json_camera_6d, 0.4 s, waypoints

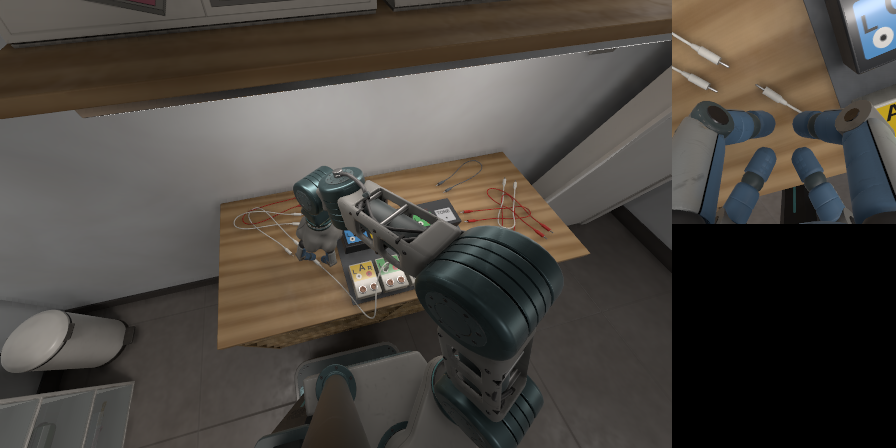R -46 78 633, -5 53 84, 57 71 -42, 29, tips 0 -24 158, 24 0 157, 0 24 157, -24 0 157. Base. Head 78 60. Camera 698, 0 -50 -87
{"arm": {"position": [-0.046, 0.078, 0.633], "rotation": [0.823, -0.456, 0.339, 0.566, 0.712, -0.416], "gripper": 0.029, "thumb": [0.000, -0.024, 0.158], "index": [0.024, 0.000, 0.157], "middle": [0.000, 0.024, 0.157], "ring": [-0.024, 0.000, 0.157]}, "base": [0.000, 0.000, 0.000], "head": [1.363, 1.048]}

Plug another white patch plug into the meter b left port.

{"arm": {"position": [-0.055, 0.082, 0.650], "rotation": [0.768, -0.537, 0.348, 0.640, 0.668, -0.381], "gripper": 0.028, "thumb": [0.000, -0.024, 0.158], "index": [0.024, 0.000, 0.157], "middle": [0.000, 0.023, 0.157], "ring": [-0.023, 0.000, 0.157]}, "base": [0.000, 0.000, 0.000], "head": [1.362, 1.048]}
